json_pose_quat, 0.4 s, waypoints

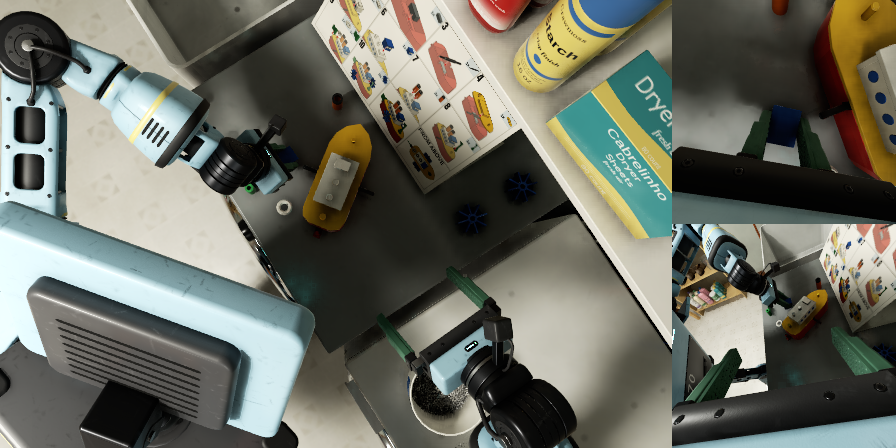R 458 -144 317, 5 80 -60, 97 -18 -17, 110. L 477 191 29, 43 -6 -90, -14 -99 1, 32. Base. Camera 405 -33 1069, 5 6 -100, 73 -69 0
{"right": {"position": [0.458, -0.144, 0.317], "rotation": [0.339, -0.711, -0.542, -0.293], "gripper": 0.110}, "left": {"position": [0.477, 0.191, 0.029], "rotation": [0.018, 0.973, -0.066, 0.220], "gripper": 0.032}, "base": [0.000, 0.000, 0.000]}

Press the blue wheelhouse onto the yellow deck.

{"left": {"position": [0.477, 0.191, 0.038], "gripper": 0.020}}
